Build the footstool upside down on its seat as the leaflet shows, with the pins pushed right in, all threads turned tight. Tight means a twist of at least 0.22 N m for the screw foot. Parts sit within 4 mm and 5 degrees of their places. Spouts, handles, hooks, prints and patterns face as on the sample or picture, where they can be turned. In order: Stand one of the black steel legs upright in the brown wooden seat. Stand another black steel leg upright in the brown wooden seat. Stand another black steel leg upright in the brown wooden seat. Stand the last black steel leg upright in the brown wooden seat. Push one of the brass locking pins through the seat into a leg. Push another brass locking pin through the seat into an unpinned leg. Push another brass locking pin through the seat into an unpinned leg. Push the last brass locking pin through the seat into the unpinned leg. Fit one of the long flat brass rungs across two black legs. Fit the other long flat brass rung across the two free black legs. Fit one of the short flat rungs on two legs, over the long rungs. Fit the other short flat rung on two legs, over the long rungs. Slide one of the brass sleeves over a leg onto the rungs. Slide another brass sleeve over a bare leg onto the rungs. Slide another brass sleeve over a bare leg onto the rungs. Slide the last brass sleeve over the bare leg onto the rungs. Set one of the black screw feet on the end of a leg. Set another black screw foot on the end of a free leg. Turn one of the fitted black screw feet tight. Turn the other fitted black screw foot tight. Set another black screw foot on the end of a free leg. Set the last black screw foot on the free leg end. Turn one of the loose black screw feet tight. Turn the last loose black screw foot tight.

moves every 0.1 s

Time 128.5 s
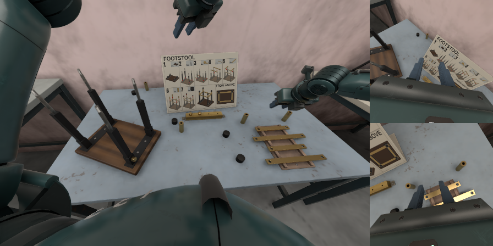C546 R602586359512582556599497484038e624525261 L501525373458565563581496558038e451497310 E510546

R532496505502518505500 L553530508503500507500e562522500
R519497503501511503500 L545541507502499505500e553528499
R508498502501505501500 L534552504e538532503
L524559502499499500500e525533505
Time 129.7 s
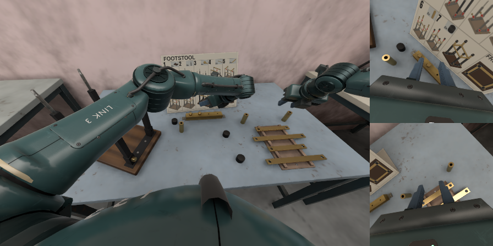C546 R610585360516582555595501470038e625525261 L524593374453569556576500565038e482539314 E510546

L503542498
L502526499499499499500
L502512499
hold
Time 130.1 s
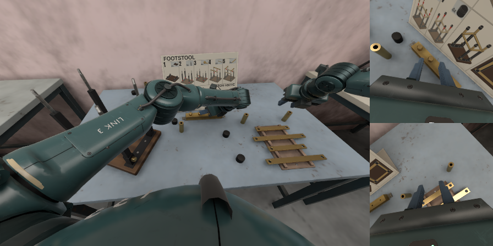C546 R610585360516582555595501470038e625525261 L525606373453571553575500566038e486546311 E510546

L500500500
hold
L499501501
L497504503
L494508506
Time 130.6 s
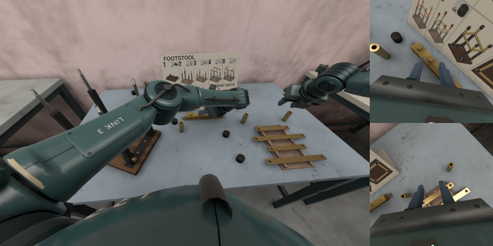C546 R610585360516582555595501470038e625525261 L524607374454571553575500566038e486547311 E510546

L490513510500501499500
L488517512
L490515511
L494510507
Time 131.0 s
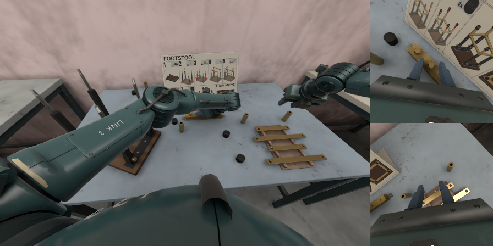C546 R610585360516582555595501470038e625525261 L520613378455571554576499565038e484550312 E510546

L497504503
hold
hold
L500500500500500500462
hold
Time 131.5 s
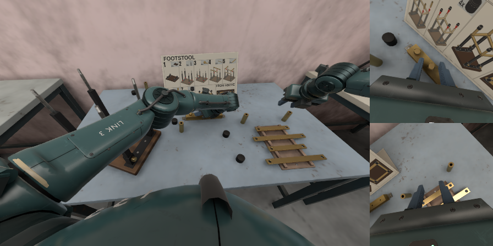C546 R610585360516582555595501470038e625525261 L519614379455571554576499565038e483551312 E510546

hold
hold
hold
hold
